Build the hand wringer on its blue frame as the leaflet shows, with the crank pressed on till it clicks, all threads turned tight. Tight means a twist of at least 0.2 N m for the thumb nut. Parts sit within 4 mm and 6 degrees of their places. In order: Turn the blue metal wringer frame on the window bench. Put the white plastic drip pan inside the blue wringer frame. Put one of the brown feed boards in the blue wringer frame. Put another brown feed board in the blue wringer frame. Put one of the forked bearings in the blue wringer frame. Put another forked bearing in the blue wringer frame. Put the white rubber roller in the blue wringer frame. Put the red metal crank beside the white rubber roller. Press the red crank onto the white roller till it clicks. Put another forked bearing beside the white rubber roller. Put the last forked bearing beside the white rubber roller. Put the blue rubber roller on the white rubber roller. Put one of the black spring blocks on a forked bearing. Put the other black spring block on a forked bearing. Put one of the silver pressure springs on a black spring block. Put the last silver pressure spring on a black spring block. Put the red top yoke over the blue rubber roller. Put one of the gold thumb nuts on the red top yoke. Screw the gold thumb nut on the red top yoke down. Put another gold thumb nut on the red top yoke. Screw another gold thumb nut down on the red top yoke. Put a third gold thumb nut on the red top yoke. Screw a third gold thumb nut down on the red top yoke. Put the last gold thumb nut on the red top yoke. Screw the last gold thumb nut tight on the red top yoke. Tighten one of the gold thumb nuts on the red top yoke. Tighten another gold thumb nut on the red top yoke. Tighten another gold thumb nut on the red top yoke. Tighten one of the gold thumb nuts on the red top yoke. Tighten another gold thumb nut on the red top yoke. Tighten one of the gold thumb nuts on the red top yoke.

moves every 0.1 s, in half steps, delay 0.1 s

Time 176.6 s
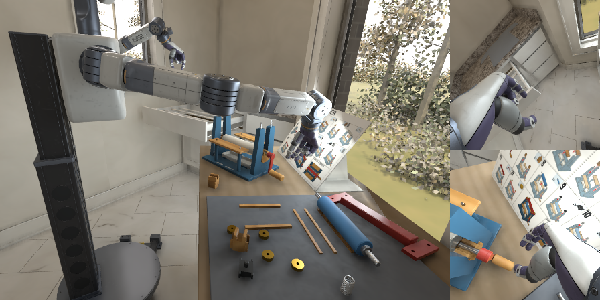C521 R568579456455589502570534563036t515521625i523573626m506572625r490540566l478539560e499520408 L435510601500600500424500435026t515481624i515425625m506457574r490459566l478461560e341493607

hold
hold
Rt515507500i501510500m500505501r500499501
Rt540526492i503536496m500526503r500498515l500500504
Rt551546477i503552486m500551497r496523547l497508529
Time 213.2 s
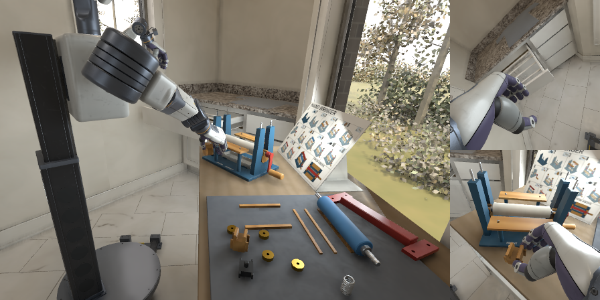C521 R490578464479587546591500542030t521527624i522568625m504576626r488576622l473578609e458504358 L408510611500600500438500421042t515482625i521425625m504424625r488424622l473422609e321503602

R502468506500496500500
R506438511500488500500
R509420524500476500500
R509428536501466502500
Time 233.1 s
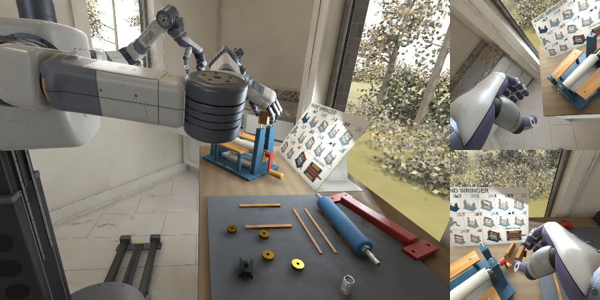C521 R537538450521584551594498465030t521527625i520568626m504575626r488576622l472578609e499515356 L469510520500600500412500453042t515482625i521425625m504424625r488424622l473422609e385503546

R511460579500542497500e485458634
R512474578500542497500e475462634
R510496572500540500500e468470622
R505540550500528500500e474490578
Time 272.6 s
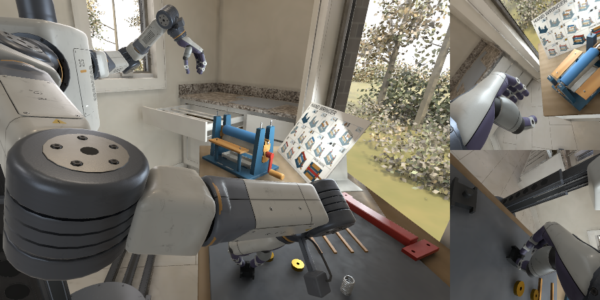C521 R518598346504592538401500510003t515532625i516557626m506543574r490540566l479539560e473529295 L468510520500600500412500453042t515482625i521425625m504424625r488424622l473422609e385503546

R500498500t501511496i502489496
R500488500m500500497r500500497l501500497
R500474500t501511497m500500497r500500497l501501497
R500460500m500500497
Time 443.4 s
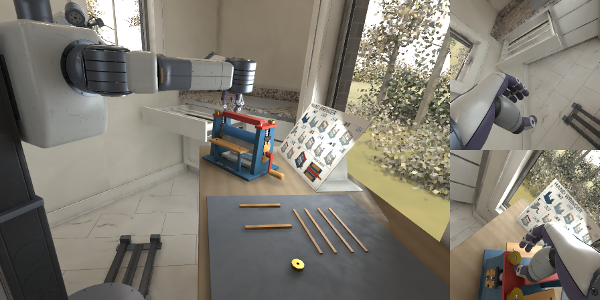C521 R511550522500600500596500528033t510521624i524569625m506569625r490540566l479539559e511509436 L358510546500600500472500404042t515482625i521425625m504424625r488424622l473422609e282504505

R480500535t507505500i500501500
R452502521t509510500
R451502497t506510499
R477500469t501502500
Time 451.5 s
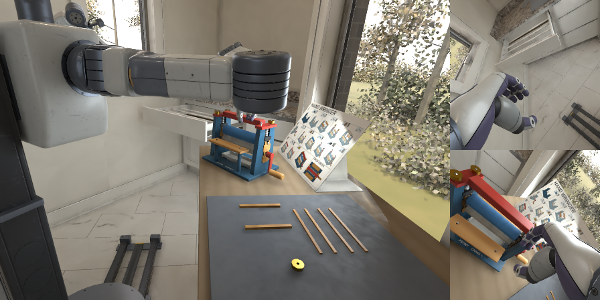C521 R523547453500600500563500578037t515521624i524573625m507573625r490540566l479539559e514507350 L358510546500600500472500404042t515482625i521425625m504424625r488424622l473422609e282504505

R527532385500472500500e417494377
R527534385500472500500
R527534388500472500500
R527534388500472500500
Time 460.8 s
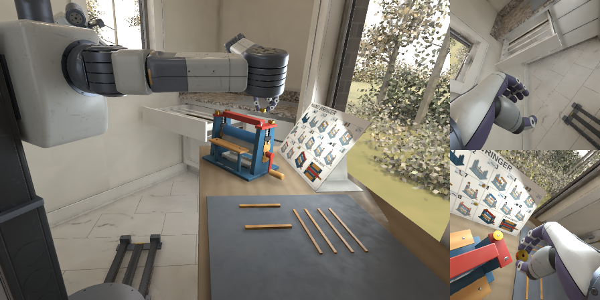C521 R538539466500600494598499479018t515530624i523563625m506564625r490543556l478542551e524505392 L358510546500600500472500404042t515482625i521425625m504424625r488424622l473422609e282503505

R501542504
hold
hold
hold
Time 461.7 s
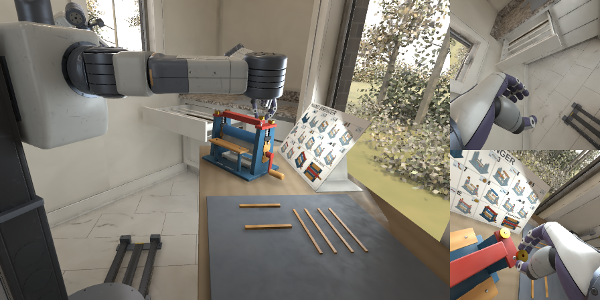C521 R538545467499600495598500478019t515529624i524563625m506564625r490543556l478542551e524507393 L359510546500600500472500404042t515482625i521425625m504424625r488424622l473422609e282504505

R500514500
R500514500
R500514500
R500514500
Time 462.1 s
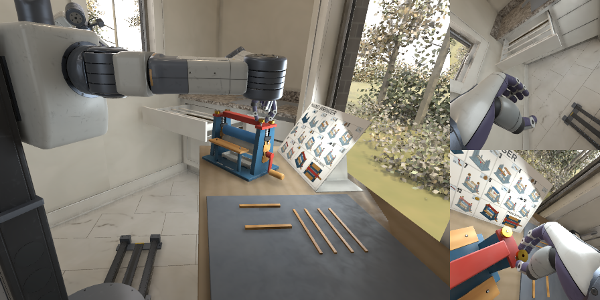C521 R538548467499600495598500478019t515529624i524563625m506564625r490543556l478542551e524507393 L358510546500600500472500404042t515482625i521425625m504424625r488424622l473422609e282504505

R500514500
hold
hold
R500502497t501511497i499496499
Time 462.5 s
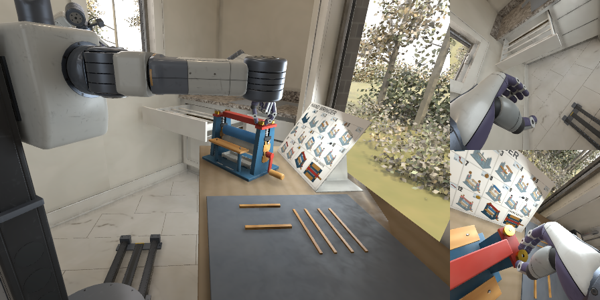C521 R538550467499600495598500478019t515529624i524563625m506564625r490543556l478542551e524508393 L358510546500600500472500404042t515482625i521425625m504424625r488424622l473422609e282504505

Rt501510497i499497499
Ri499496499
Rt500505499i499498500m500497499
Rt499500500i501500500m500499500
Rt500498500i500502500m500502500
Rt500496500i500504500m500504500
R500502500t500495500i500506500m500506500r500499502l500499501
Ri500505500r500498505l500500503
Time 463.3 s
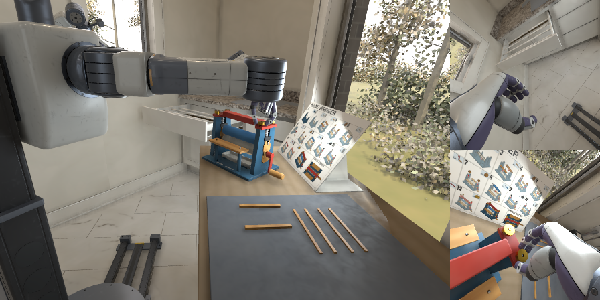C521 R538550466499600494598500478027t515525624i524567625m506568625r490543557l478542551e524508392 L358510546500600500472500404042t515482625i521425625m504424625r488424622l473422609e282504505

Rt500498500m500502500r500499504l500499504
Rr500497504l501497504
R495498512503500500500t500501500r500498504l501498504
R484498534509504498500l501499504
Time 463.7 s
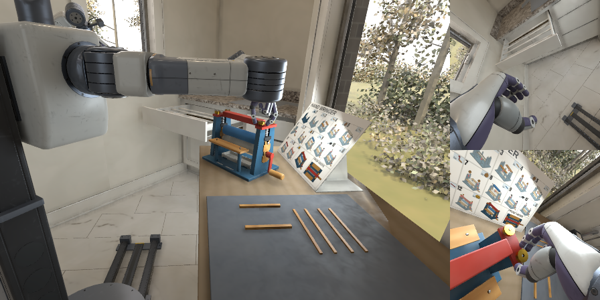C521 R538550467499600495598500478032t515523624i524570625m506570626r490540562l479539556e524508393 L358510546500600500472500404042t515482625i521425625m504424625r488424622l473422609e282504505

R481498531512504498500r500500502
R485500497r500500502
R487500462m500494498l500500501
R481500446m500492498r500501501
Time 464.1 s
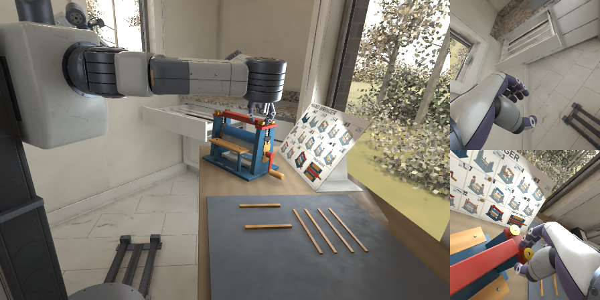C521 R536550468500600500597500476034t515524624i524570625m506576627r490540565l479539559e524509392 L359510546499600500472500404042t515482625i521425625m504424625r488424622l473422609e282504505

R496498451500500500500m500491498
R530500470i498494500
R549500496i498493499m500501500
R539502522i499498500
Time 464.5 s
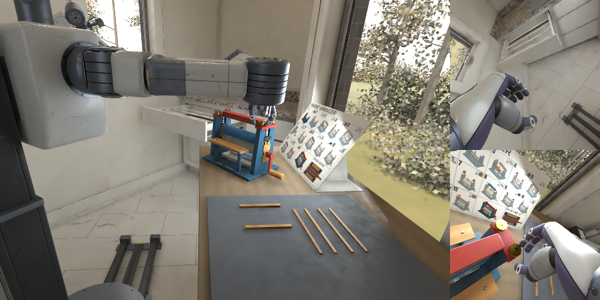C521 R539550462500600500597500476029t515524625i523569625m506567625r490540566l479539560e524509386 L358510546500600500472500404042t515482625i521425625m504424625r488424622l473422609e282504505

R519502536e501494533
R513500541
R500500541t507505500i501501500
R470502543t509509499
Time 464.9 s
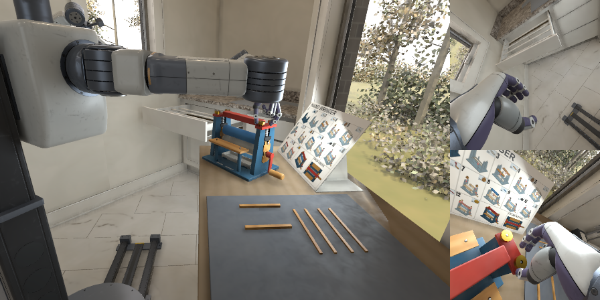C521 R541550468499600500597501477037t512518625i523569625m506570625r490540566l479539560e524508392 L358510546500600500472500404042t515482625i521425625m504424625r488424622l473422609e282503505

R455502521t507510499
R465500485t501502499
R480498454t498499500
R480500438
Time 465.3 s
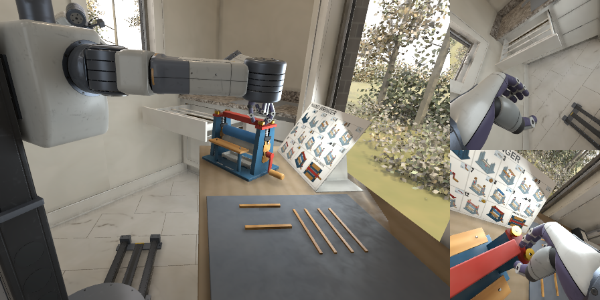C521 R536550469500600500597500476032t517525624i524570625m507576626r490540566l479539560e524509392 L359510547499600500472500404042t515482625i521425625m504424625r488424622l473422609e282503505

R497500449m499493499
R531500469i498494499
R548500499i498493499m500499500
R536500522i499498500m500501500
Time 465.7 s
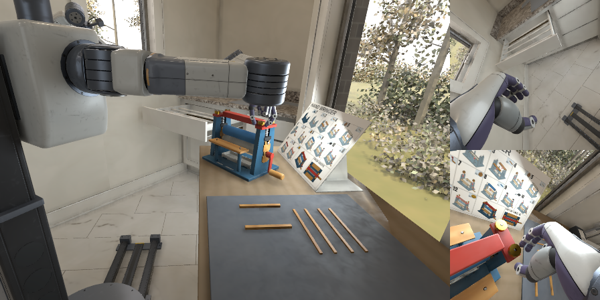C521 R540550462500600500597500476030t515524624i524569625m506569625r490540566l479539560e524509386 L358510546500600500472500404042t515482625i521425625m504424625r488424622l473422609e282503505

R516502536e503492532
R515500540i500501500
R500500541t507504500
R472502541t508508500
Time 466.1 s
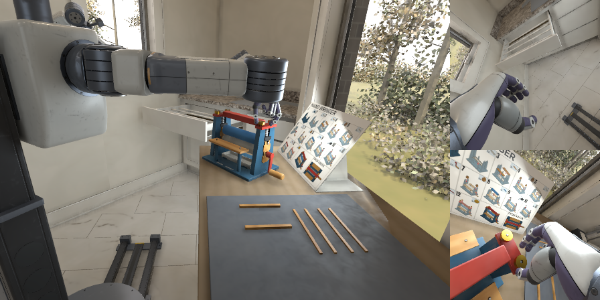C521 R541550468499600500597501477037t512518625i523569625m506570625r490540566l479539560e524508392 L358510546500600500472500404042t515482625i521425625m504424625r488424622l473422609e282503505

R455502521t506509499
R465500485t501502500
R480498454t499500500
R480500438t498499500m499495499
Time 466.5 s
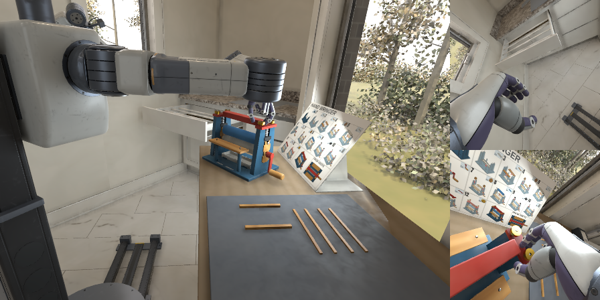C521 R536550469500600500597500476033t517525624i523570625m507576626r490540566l479539560e524509392 L359510546499600500472500404042t515482625i521425625m504424625r488424622l473422609e282503505

R497500449m499492498
R531500469t499499500m500496499
R550500498i499494499m500499500
R537500524i500498500m500501500
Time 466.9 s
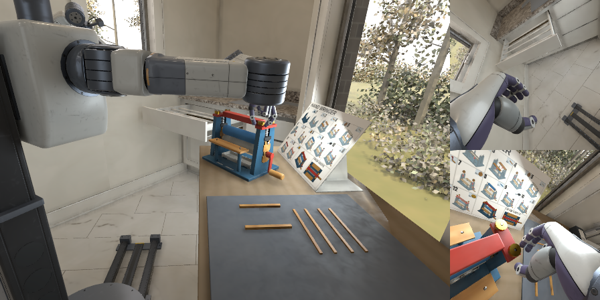C521 R540550462500600500597500476030t515524624i523570625m506569625r490540566l479539560e524509386 L358510546500600500472500404042t515482625i521425625m504424625r488424622l473422609e282503505

R518502537i501500500
R513500541i500501500m500501500
R500500541t506505500i500501500
R472500541t508509500e500494541
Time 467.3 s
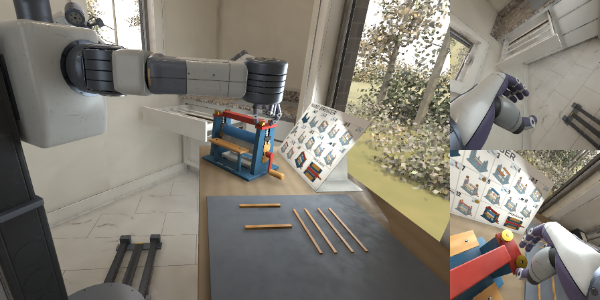C521 R541550468499600500597501477037t512518625i524570625m506570625r490540566l479539560e524509392 L358510546500600500472500404042t515482625i521425625m504424625r488424622l473422609e282503505

R457502520t506510499
R466500484t501502500
R479500452t499499500
R480500438t498498500
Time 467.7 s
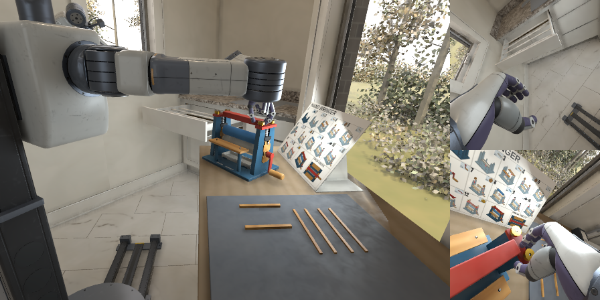C521 R536550468500600500597500476032t517525624i524570625m507575626r490540566l479539560e524509392 L359510546499600500472500404042t515482625i521425625m504424625r488424622l473422609e282504505

R497500449m499493499
R533500471i499494500
R548500499i499494499m500499500
R537500524i500498500m500501500
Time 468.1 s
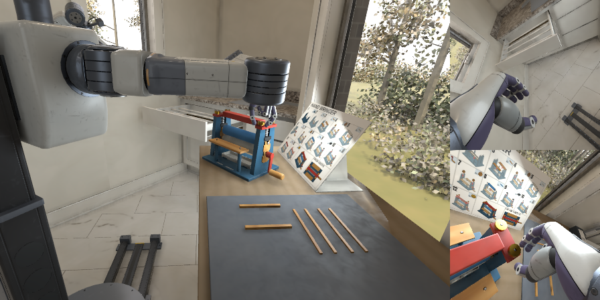C521 R540550462500600500597500476030t515524624i524569625m506569625r490540566l479539560e524509386 L358510546500600500472500404042t515482625i521425625m504424625r488424622l473422609e282504505

R516502536i500501500
R515500540i500501500
R500500541t507505500
R473500543t509509500e500494541
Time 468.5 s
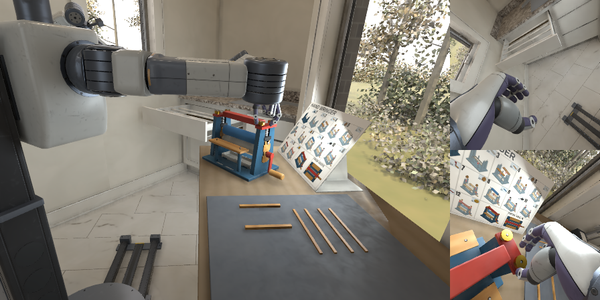C521 R542550468499600500597501477037t512517625i524570625m506570625r490540566l479539560e524509392 L358510546500600500472500404042t515482625i521425625m504424625r488424622l473422609e282504505

R457502523t506510499
R465500485t501503500
R479500452t498499500
R480502438
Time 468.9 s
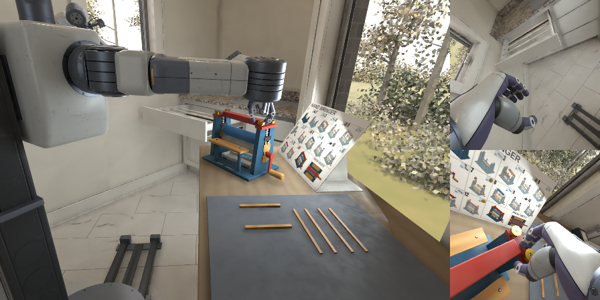C521 R536550468500600500597500476032t517526624i524570625m507575626r490540566l479539560e524508392 L359510546499600500472500404042t515482625i521425625m504424625r488424622l473422609e282504505

R497500449m500493499
R533500471
R550500498i499494499m500499500
R537502524i500499500m500501500
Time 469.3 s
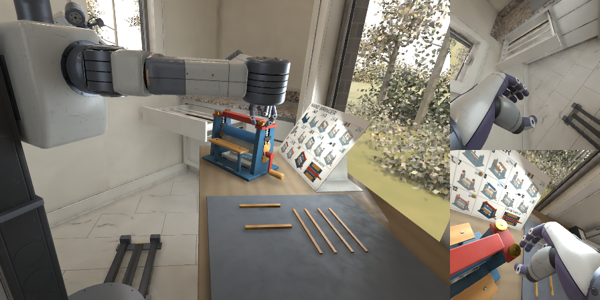C521 R540550462500600500597500476030t515524624i524570625m507569625r490540566l479539560e524509386 L358510546500600500472500404042t515482625i521425625m504424625r488424622l473422609e282504505

R516502536
R513500541
R500500541t507505500
R472500541t509509500
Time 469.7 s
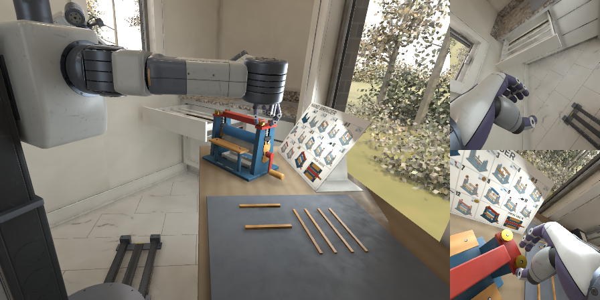C521 R542550468499600500597501477037t512517625i524570625m506570625r490540566l479539560e524509392 L358510546500600500472500404042t515482625i521425625m504424625r488424622l473422609e282504505

R457502523t507510499
R465500485t501503500e501494492
R480500454t498499500
R480500438
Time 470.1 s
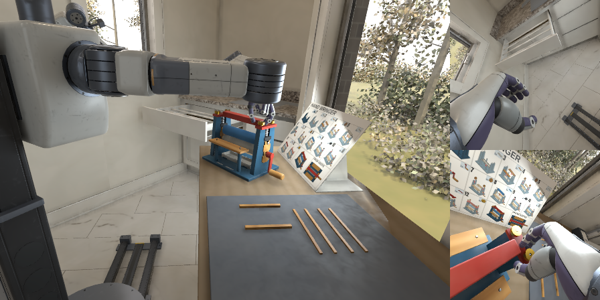C521 R536550468500600500597500476032t517525624i524570625m507575626r490540566l479539560e524509392 L359510546499600500472500404042t515482625i521425625m504424625r488424622l473422609e282503505

R497500449m499493498
R531500469m499496499
R550500498i499494499m500499500
R537500524i500498500
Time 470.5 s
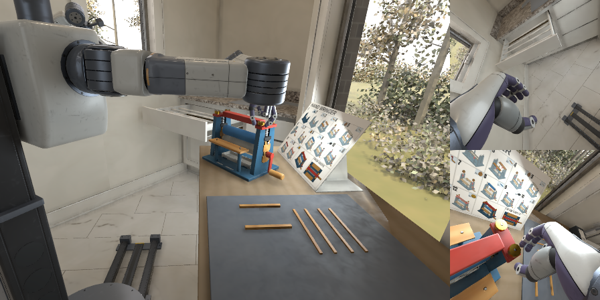C521 R540550462500600500597500476030t515524624i524570625m506569625r490540566l479539560e524509386 L358510546500600500472500404042t515482625i521425625m504424625r488424622l473422609e282503505

R518502537i500499500m500501500
R513500541i500501500m500501500
R500500541t507505500
R472502541t509509499
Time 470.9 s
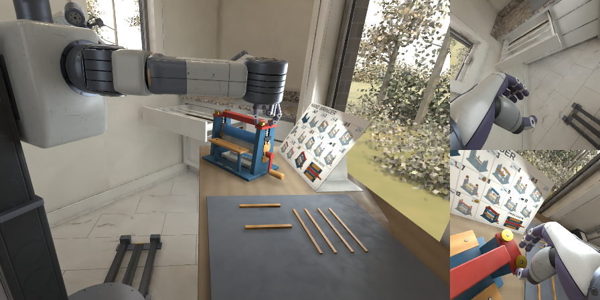C521 R542550468499600500597501477037t512517625i524570625m506570625r490540566l479539560e524509392 L358510546500600500472500404042t515482625i521425625m504424625r488424622l473422609e282503505

R457504520t506510499
R465502485t501503499
R480498454t498499500e503492456
R480500438m499496499
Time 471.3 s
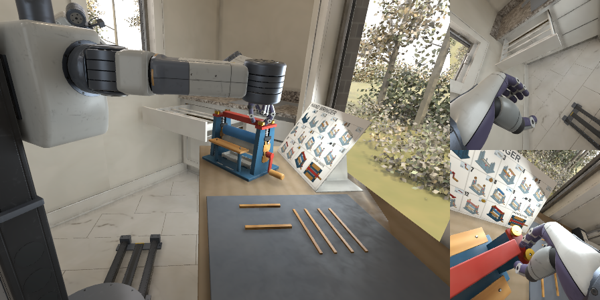C521 R536550468500600500597500476032t517526624i524570625m507575626r490540566l479539560e524509392 L359510546499600500472500404042t515482625i521425625m504424625r488424622l473422609e282503505

R479500450m499493499
R484500471i499495500
Ri499493499m500499500
Ri499494499m500501500
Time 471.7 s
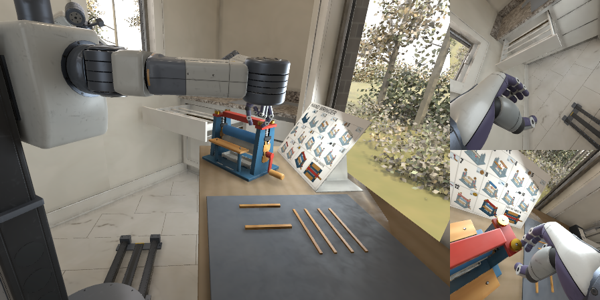C521 R533550462500600500597500476031t515524624i524572626m506569625r490540566l479539560e524509386 L358510546500600500472500404042t515482625i521425625m504424625r488424622l473422609e282504505

hold
R506500501
R531500500i500495499
R555498501
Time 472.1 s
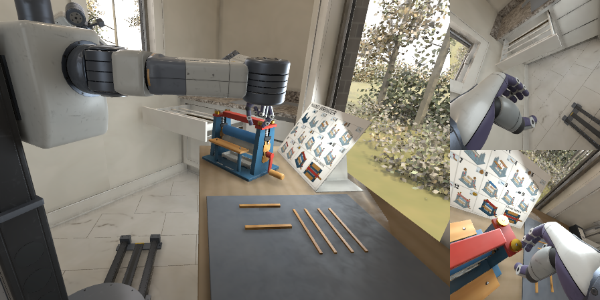C521 R535550462500600500597500476030t515524624i523568625m506570625r490540566l479539560e524509386 L358510546500600500472500404042t515482625i521425625m504424625r488424622l473422609e282504505

R551500515i500498500
R527500530i500502501
R513500538i500503501
R510500541t505505500
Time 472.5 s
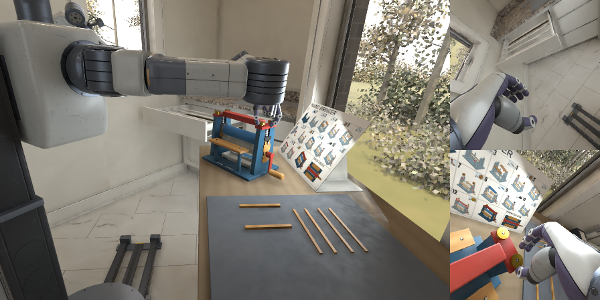C521 R541550465499600499597501477037t509517624i523568625m506570625r490540566l479539560e524509389 L358510546500600500472500404042t515482625i521425625m504424625r488424622l473422609e282504505

R486500543t508508500
R460502536t508512500
R457502504
R473500468t500501500i500501500
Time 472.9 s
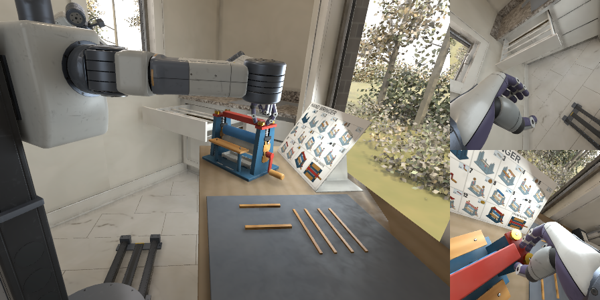C521 R537550472500600500597500476029t517526624i523569626m506572626r490540566l479539560e524510395 L359510546499600500472500404042t515482625i521425625m504424625r488424622l473422609e282504505

R483500444t498498500e502492449
R485500440t498497500m499494499
R513500459m499494499
R546500483i499494499m500499500
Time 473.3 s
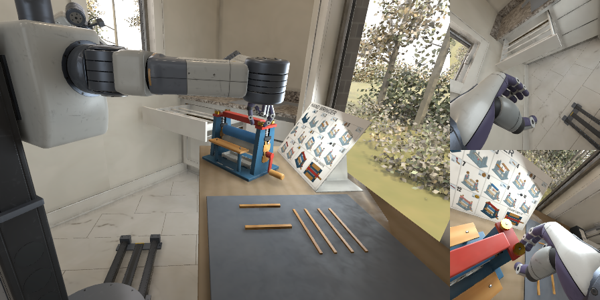C521 R535550462500600500597500476031t515524624i524572626m506569625r490540566l479539560e524509386 L359510546500600500472500404042t515482625i521425625m504424625r488424622l473422609e282503505

R549500512
R527502530i500499500
R513500538
R510500544t506504500
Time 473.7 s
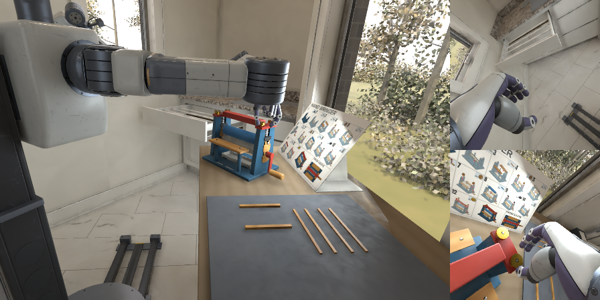C521 R542550465499600499597501477036t508518624i523569625m506570625r490540566l479539560e524509389 L358510546500600500472500404042t515482625i521425625m504424625r488424622l473422609e282503505

R487500544t509507500
R461502537t510511499
R457502504t504508499
R473500468t500501500
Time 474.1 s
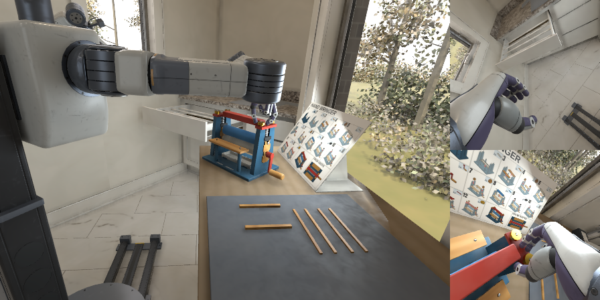C521 R537551472500600500597500476029t518526624i523569626m507571626r490540566l479539560e524509395 L359510546499600500472500404042t515482625i521425625m504424625r488424622l473422609e282503505

R483498444t498498500
R485500440t498498500
R513500459m499495498
R546500483m500499499e500494474
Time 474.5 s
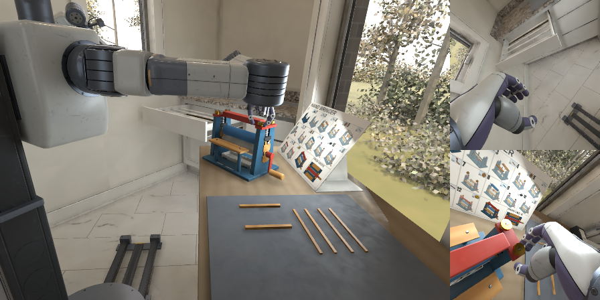C521 R536550462500600500597500476031t516524624i524571626m506570625r490540566l479539560e524510387 L359510546500600500472500404042t515482625i521425625m504424625r488424622l473422609e282503505

R549500512e501490504
R527502530e500494526
R513502538t501502500m500500501
R510500541
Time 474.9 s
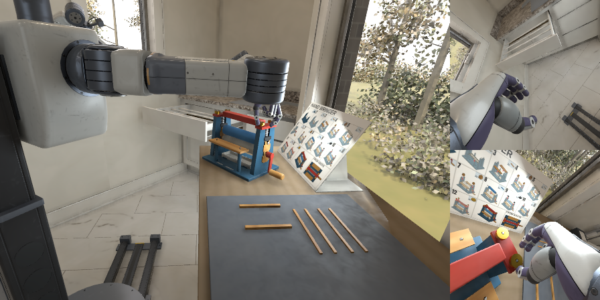C521 R542550465499600499597501477036t508518624i523569626m506570625r490540566l479539560e524509389 L358510546500600500472500404042t515482625i521425625m504424625r488424622l473422609e282503505

R487502544t509507500
R461502537t510511500
R458502506
R473498468t500501500
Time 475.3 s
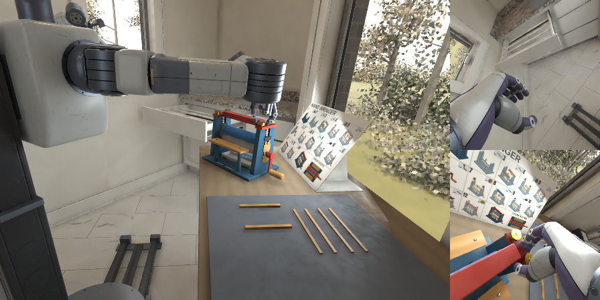C521 R537551472500600500597500476030t518526624i523569626m507571626r490540566l479539560e524509395 L359510546499600500472500404042t515482625i521425625m504424625r488424622l473422609e282503505

R483498444t497499500m500499499
R485500440t497498500m499495498
R514502460m499495498
R546502483m500499500
